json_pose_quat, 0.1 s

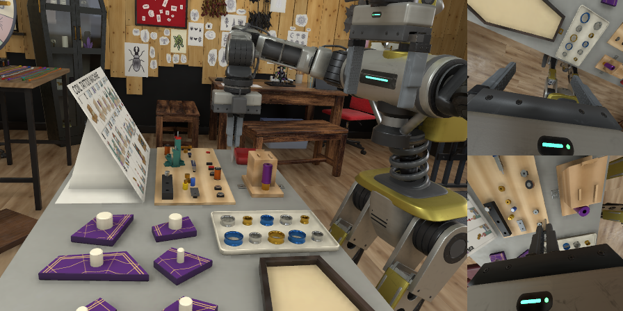R 403 -125 139, 0 0 -100, -98 18 0, 6. L 328 252 319, 0 0 -100, 0 -100 0, 110. Base. Camera 728 706 383, -35 -89 -30, -94 35 7
{"right": {"position": [0.403, -0.125, 0.139], "rotation": [0.002, -0.641, 0.768, -0.001], "gripper": 0.006}, "left": {"position": [0.328, 0.252, 0.319], "rotation": [0.000, 1.000, 0.000, 0.000], "gripper": 0.110}, "base": [0.000, 0.000, 0.000]}

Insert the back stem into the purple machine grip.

{"right": {"position": [0.349, -0.113, 0.148], "rotation": [-0.001, -0.640, 0.768, 0.002], "gripper": 0.000}}
